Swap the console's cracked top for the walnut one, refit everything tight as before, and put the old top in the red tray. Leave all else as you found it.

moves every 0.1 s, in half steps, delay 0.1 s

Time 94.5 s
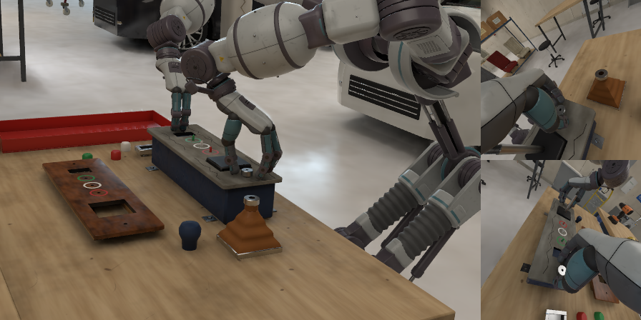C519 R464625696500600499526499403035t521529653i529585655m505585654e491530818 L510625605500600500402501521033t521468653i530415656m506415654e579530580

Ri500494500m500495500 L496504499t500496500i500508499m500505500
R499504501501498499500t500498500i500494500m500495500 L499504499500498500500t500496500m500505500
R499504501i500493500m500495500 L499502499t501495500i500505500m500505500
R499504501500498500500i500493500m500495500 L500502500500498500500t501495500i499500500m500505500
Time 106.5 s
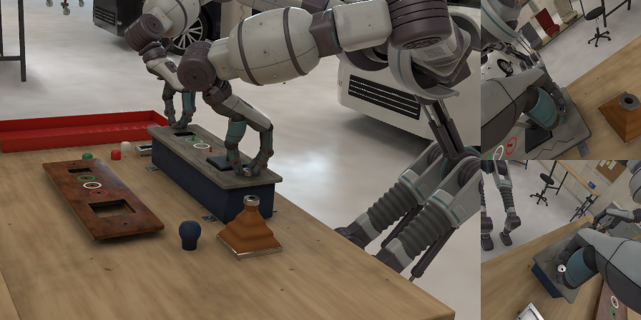C519 R463625696500600499588500452015t522540653i530575655m505576654e484539801 L510625606500600499418499443017t522461653i530423654m505426654e587535575

R499500499503390500500 L503500500503390503500t501484495i499510497m501504498
R498500496503390500500i500482494m501493497e494504394 L503500500504392501500t502482494i500512496m501505498
R498500496503390500500 L503500503503392503500t502480494i500513496
R500500497504392501500 L503500503503392503500t502479493i499514495m500506497
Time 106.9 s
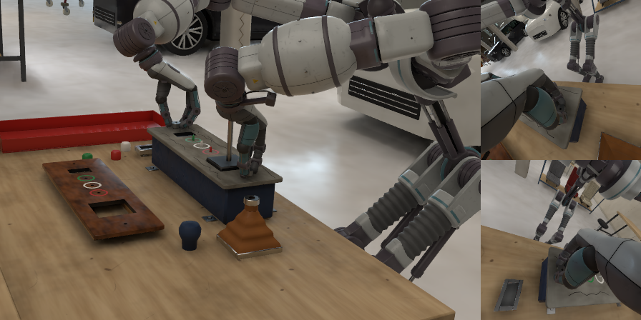C519 R462625696501600498595500532015t522539653i531574655m506576654e482541780 L510625606501600499485499401016t522461653i531423654m506426654e606538568

R501500496503396503500 L503500503503396503500i499513496m500506498e612518479
R501500496503400503500e509476449 L502500504503402503500
R503500497503410503500e518448457 L502500504502412504500
R503500497504422501500e519448468 L502500504500424503500
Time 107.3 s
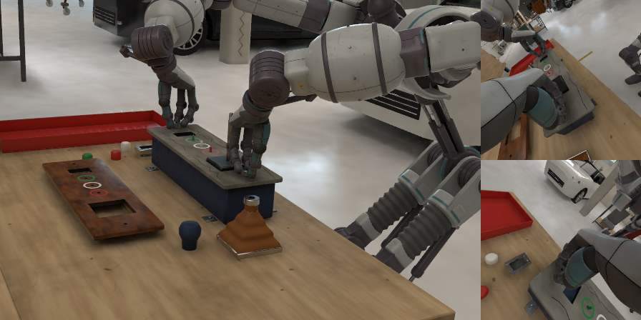C519 R462625696500600499549501587015t522539653i531573655m506576654e484535769 L510625606501600500556499417015t521461653i531424654m505427654e628541565

R504498498503430500500 L500500503500432503500
R503500500500436500500 L499500504500436503500
R503500500500442500500e507476504 L500498503500442503500
R504498498501448501500 L500498503500450503500
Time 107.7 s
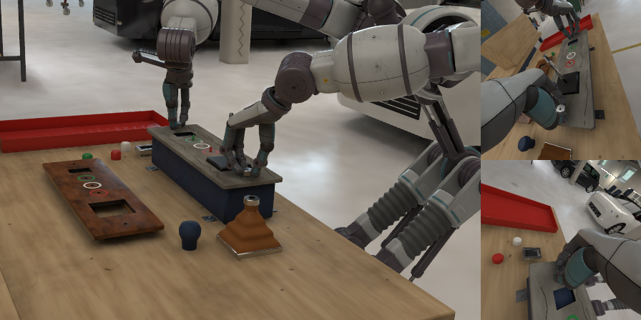C519 R462625696500600499508500600015t522539653i531573655m506575654e486531768 L510625606501600500586499448015t522461652i531424654m505427654e636540565

R504500498501450501500 L500500503499452501500e501442517
R504500501500450500500 L500500503499452501500
R504498501500448500500 L499500504497450500500e493466510
R504500501500448500500 L499500504499448499500e500516494
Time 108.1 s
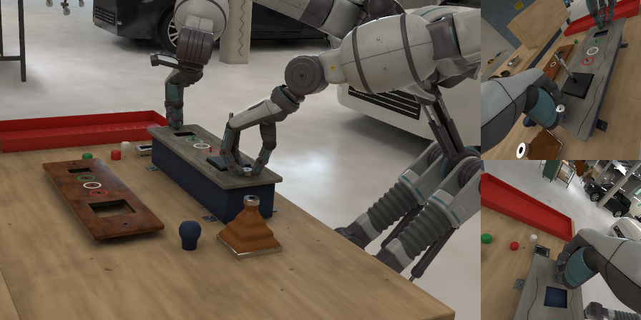C519 R462625695500600500466500594015t523539653i531573655m506575654e487526771 L510625607501600500599499488015t521461652i531424654m505427654e637530568

R506500500500448500500 L500500503500448500500e501542487
R504500501500446500500e500494538 L499500501499448501500e492544488
R504500501500438500500 L497500503499440501500e476526491
R504500501500430500500 L497500503499430501500
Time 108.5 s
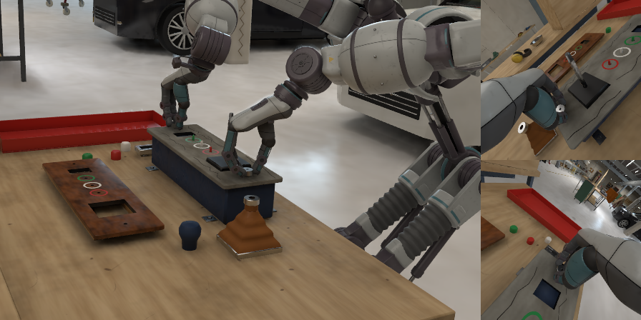C519 R462625695500600500431500572015t522539653i531574655m506576654e488524779 L510625607500600501596499529015t521461652i531424654m505426654e636538566

R504500501500424500500 L497500503497424500500
R504498504499416499500 L496500502499418499500
R504500504499408499500 L496500502499410499500
R504500504500402500500 L496498502499402499500
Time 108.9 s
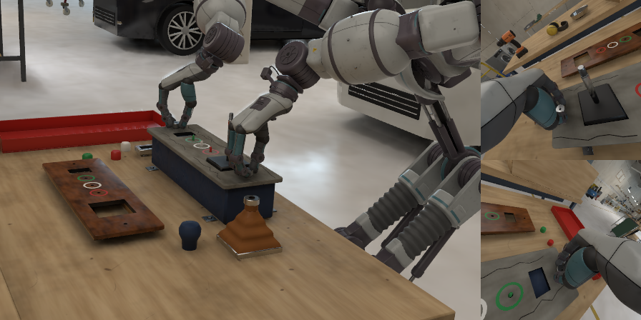C519 R463625695500600501402500519015t522539653i531574655m506576654e489522795 L510625607499600502560499580015t521461652i531424654m505426654e617526570

R503500506500396500500e516512615 L496500499497396497500
R503500506499398499500 L497500500497400497500
R503500506499408499500e519516594 L497498500497410497500t504479493
R503500506499416499500 L499500499498418496500
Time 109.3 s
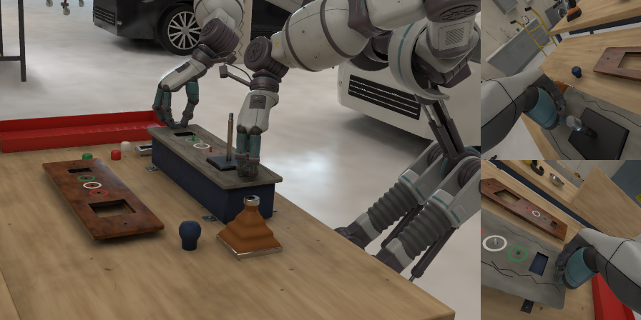C519 R463625695500600501411500455015t522539653i531574655m506576654e491524812 L510625606499600501499499600015t521460652i531424654m505426654e598519577

R502500504499430499500 L499500499500430497500
R500500506499444499500e511500532 L497498500500444497500e455504516
R500500506499450499500 L499498499500450497500
R499500504499450499500 L499500499499452499500
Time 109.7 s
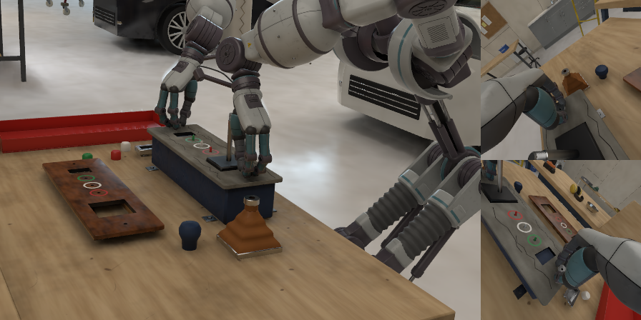C519 R464625695499600501447500415015t521539653i531574655m506576654e494525823 L510625606499600501448499585015t522460652i531424654m505427654e584519582

R499500504499464499500e498524517 L499500501499464499500
R497500503499484499500t504523492
hold
L500498500
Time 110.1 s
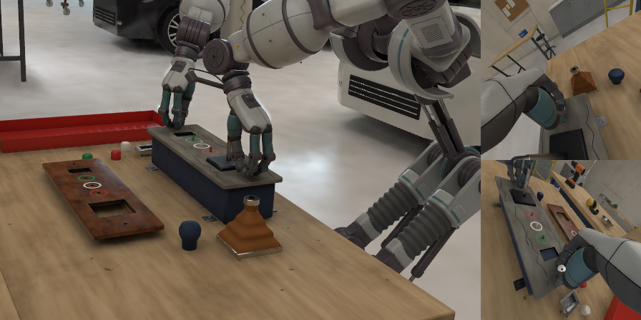C519 R464625695500600499462499408015t522539653i531574655m506576654e494529825 L510625606500600500435500576015t522460652i531424654m505426654e581519584

hold
hold
R500500503500502500500t502516495i498487495m501495498e500504503 L500500500500502500500t501486496i499510497m501504498
R499500501501506501500t501505499i499496499m500498500e497514506 L500500500500504500500t500496499i500503499m500501499
Rt500499500i501500500m500501500e496520507 L500500500500504500500t500501500i500499500m500499500
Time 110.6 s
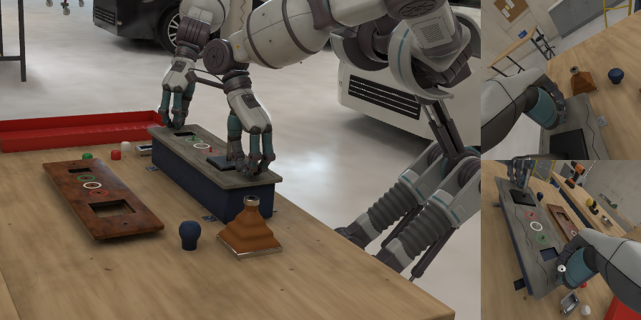C519 R464625695500600500460500408016t522539653i531574655m506577654e493530826 L510625606500600500436500577016t523461653i531423654m506426654e581519584

Ri501500500
R500502503500502500500i500501500 L500500500500502500500i500499500m500499500
R499502501500506500500t500499500m500501500e499510504 L500500500500506500500t500501500i500499500m500499500
R500502500501526499500t500497500i500503500m500503500e493530507 L499500501500526500500t500503500i500497500m500496500
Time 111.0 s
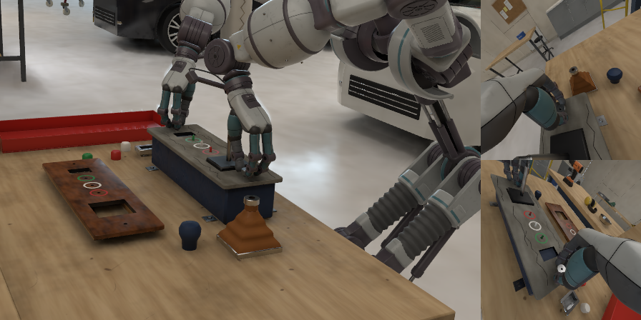C519 R464625696499600500458500409020t522537653i531577656m506578654e493532827 L510625606500600500438500579019t523463653i531421654m505424654e582519583

R500502500501546499500t500492500i499508499m500508500e489544506 L499500501500546500500t499506500i500494500m500491500
R500500500499556501500t500494500i499510498e486554501 L499500501500556500500i499495500m501490500
R501498499499562501500t500497500i498507499m500503500 L501502501500562500500i499498500
R500498497499574501500i499501500 L501500501500574500500m500499500
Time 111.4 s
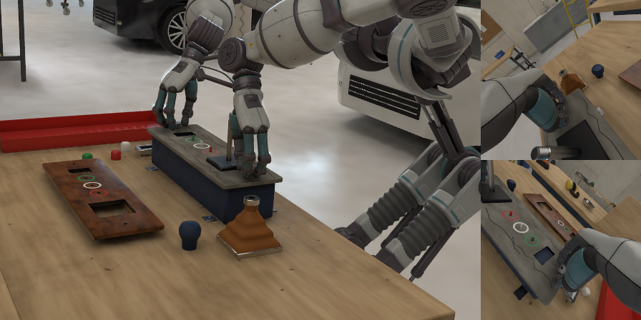C519 R463625696501600500426500433034t522531653i530586654m506586654e490542826 L509625607501600500474500597033t522468653i530416654m506414654e588518581

R498498496501584501500t500501500m500499500 L503500500500582500500
R501500496501594501500 L501500499501592501500e602526455
R501500496501602501500 L503502500501602501500
R501500496501602501500e477490386 L503502500501602501500
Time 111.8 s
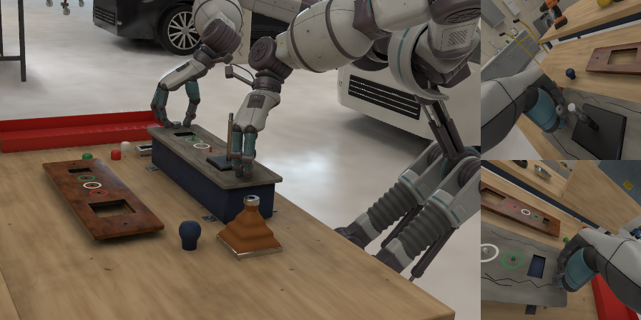C519 R463625696501600499401500487033t522532653i530585655m506585654e487541815 L509625607501600500533500595032t522468653i530416654m506415654e601520575

R500500497503596500500 L503500500501598501500
R499500499503590500500e489492400 L503500500503590503500
R500502500504584498500e500464400 L503500503503584503500
R500500500504578498500e510444403 L503500500503578503500
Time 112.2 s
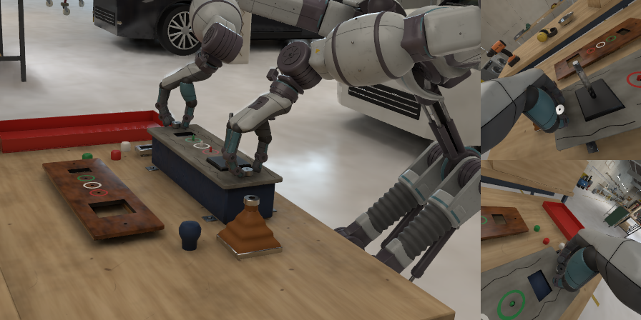C519 R463625696500600498421501561032t522532653i530585655m506585654e483538789 L510625607501600499590499543032t522468653i530416654m506415654e631535566

R500498500503570500500e514446417 L503500497501570501500i500499500e558534493
R500500500503562500500e513462433 L503502497501562501500
R497498500501558499500 L500500500503558500500
R497500500501558499500e493528472 L500500500503556500500
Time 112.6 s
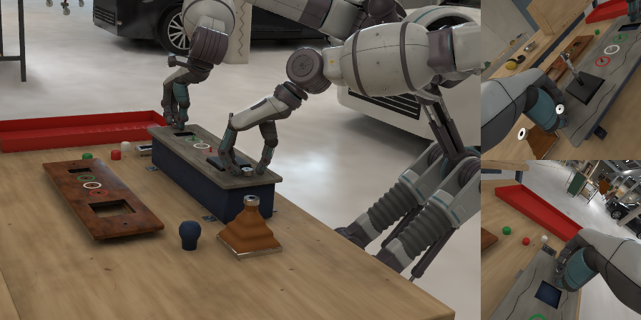C519 R463624695499600499459501591032t522532653i530585655m506585654e485531776 L511625607501600499600499495033t522469653i530416654m506415654e639540565

R499502501501556499500 L499500499503556500500
R500504500501554499500 L497500497503554500500e497524494
R500500500501554499500 L500500497503554500500e488538492
R500500500501556499500 L503502497501556499500
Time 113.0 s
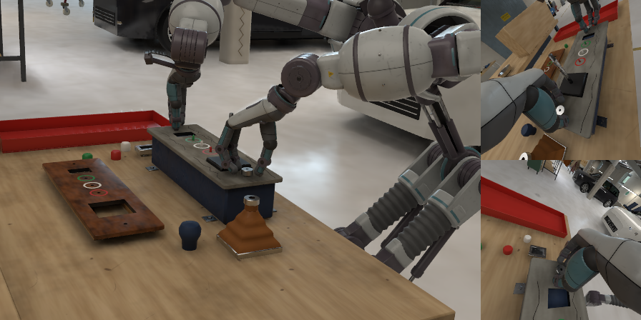C519 R463625696500600500500500600032t522532653i530585655m506585654e484537772 L510625607500600499589500454033t522469653i530415654m506415654e639545564

R500500500499560499500 L500500497501560499500
R500502503499564499500 L499500499501564499500
R497502503499566499500e496516502 L499500501501566499500
R499502501499576499500 L500500500501576499500
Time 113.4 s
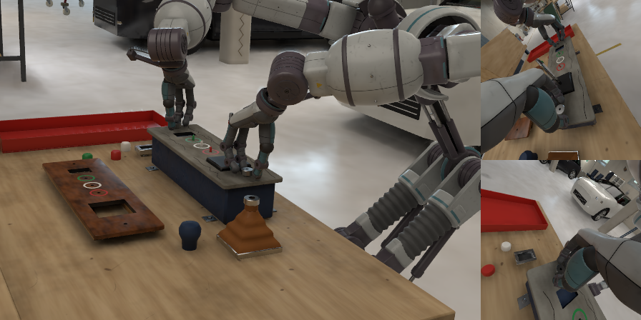C519 R463625696500600500541500591032t522532653i530585655m506585654e483541771 L511625606499600499563500422033t522469653i530415654m506415654e633545564

R500500503500586500500 L500500497500588497500
R500500503499594499500e495514541 L499500499501596496500
R500502503499602499500 L496500502501602496500
R499500504497606500500 L497500500498606496500
